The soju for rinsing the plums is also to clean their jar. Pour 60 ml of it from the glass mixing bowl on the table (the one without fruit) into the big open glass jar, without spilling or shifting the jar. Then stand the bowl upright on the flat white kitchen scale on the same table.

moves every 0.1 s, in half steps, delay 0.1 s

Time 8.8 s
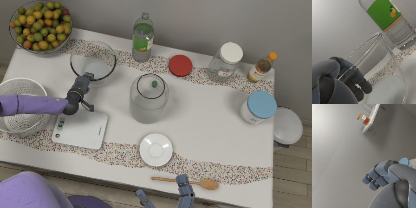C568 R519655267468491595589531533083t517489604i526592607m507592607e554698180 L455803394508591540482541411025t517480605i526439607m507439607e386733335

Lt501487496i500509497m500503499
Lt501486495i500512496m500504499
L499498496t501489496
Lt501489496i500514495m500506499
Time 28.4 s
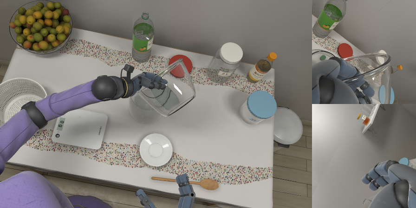C568 R519655267468491595589531533083t517489604i526592607m507592607e554698180 L526714355597516482496435424000t518461602i526446607m507446607e423736332

hold
hold
hold
hold
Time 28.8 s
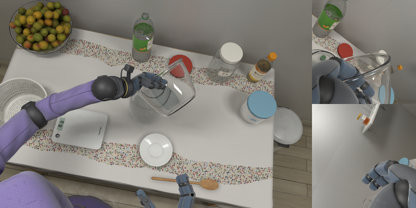C568 R519655267468491595589531533083t517489604i526592607m507592607e554698180 L526714355597516482496435424000t518461602i526446607m507446607e423736332

hold
hold
hold
hold
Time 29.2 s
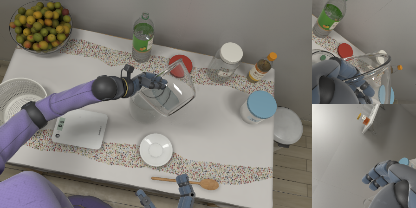C568 R519655267468491595589531533083t517489604i526592607m507592607e554698180 L526714355597516482496435424000t518461602i526446607m507446607e423736332

hold
hold
hold
hold
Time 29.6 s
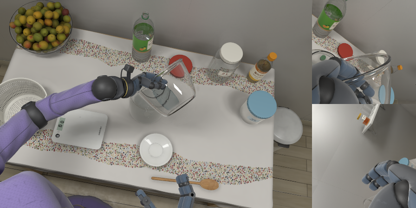C568 R519655267468491595589531533083t517489604i526592607m507592607e553698180 L526714355597516482496435424000t518461602i526446607m507446607e423736332

Lt503481490
hold
hold
hold
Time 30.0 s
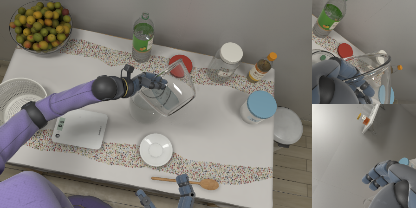C568 R519655267468491595589531533083t517489604i526592607m507592607e553698180 L526714355597516482496435424000t518461602i526446607m507446607e423736332

hold
hold
hold
hold
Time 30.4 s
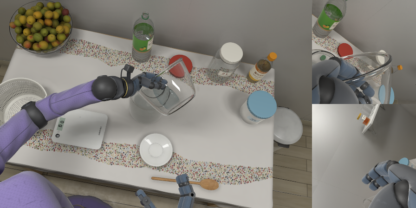C568 R519655267468491595589531533083t517489604i526592607m507592607e554698180 L526714355597516482496435424000t518461602i526446607m507446607e423736332

hold
hold
hold
hold
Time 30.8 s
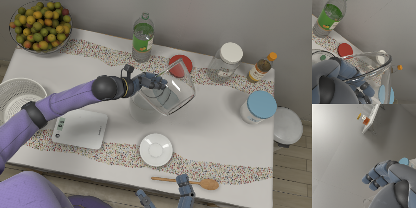C568 R519655267468491595589531533083t517489604i526592607m507592607e554698180 L526714355597516482496435424000t518461602i526446607m507446607e423736332

hold
hold
hold
hold
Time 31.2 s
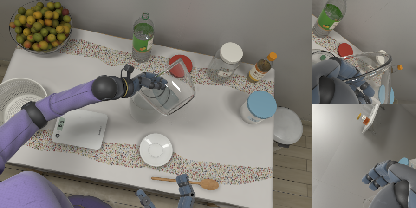C568 R519655267468491595589531533083t517489604i526592607m507592607e553698180 L526714355597516482496435424000t518461602i526446607m507446607e423736332

hold
hold
hold
hold
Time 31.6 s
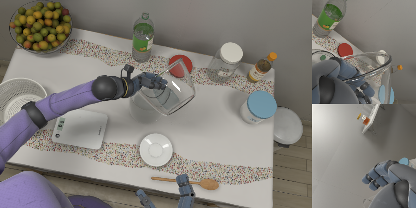C568 R519655267468491595589531533083t517489604i526592607m507592607e554698180 L526714355597516482496435424000t518461602i526446607m507446607e423736332

hold
hold
hold
hold
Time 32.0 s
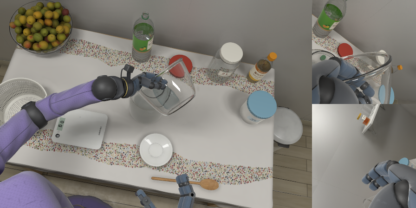C568 R519655267468491595589531533083t517489604i526592607m507592607e554698180 L526714355597516482496435424000t518461602i526446607m507446607e423736332

hold
hold
L497494495
L498494492504500499500
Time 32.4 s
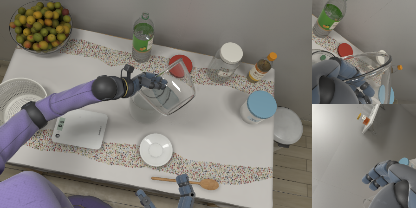C568 R519655267468491595589531533083t517489604i526592607m507592607e553698180 L526714354597516482496435424000t518461602i526446607m507446607e423737332

L498492490511498501500
L499490486515500502500
L500492484519500503500
L501492481522500505500
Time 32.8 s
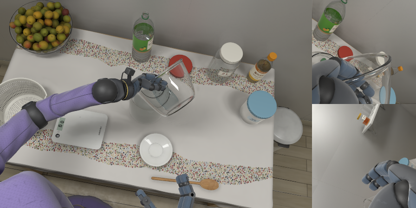C568 R519655267468491595589531533083t517489604i526592607m507592607e554698180 L526715353597519483498439420000t518461602i526446607m507446607e423736332

L501494479522500505500
L501494481522500505500e507492504
L502494485520500505500
L501492489515500502500
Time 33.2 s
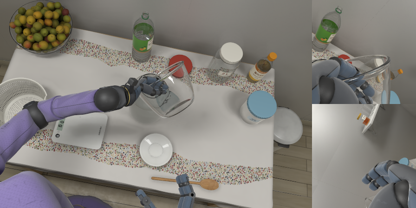C568 R519655267468491595589531533083t517489604i526592607m507592607e554698180 L527715349595527487501452412000t518461602i526446607m507446607e424736332

L500494490508500500500
L499492494506500499500
hold
hold
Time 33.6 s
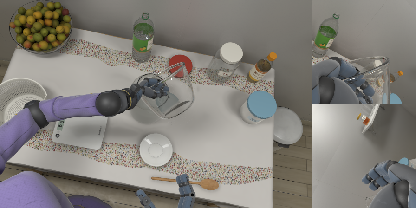C568 R519655267468491595589531533083t517489604i526592607m507592607e554698180 L528715348595530489503458409000t519461602i526446607m507446607e425735332

hold
hold
hold
hold
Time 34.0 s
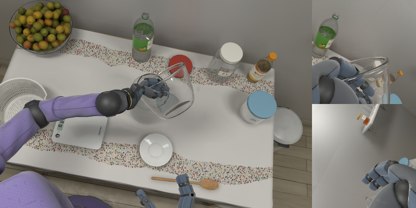C568 R519655267468491595589531533083t517489604i526592607m507592607e554698180 L528715348595530489503458409000t519461602i526446607m507446607e425735332

hold
hold
hold
hold
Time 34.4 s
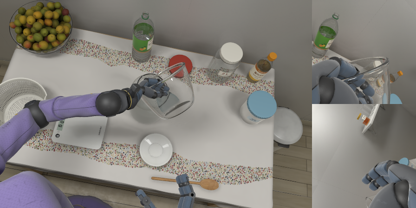C568 R519655267468491595589531533083t517489604i526592607m507592607e554698180 L528715348595530489503458409000t519461602i526446607m507446607e425735332

hold
hold
hold
hold
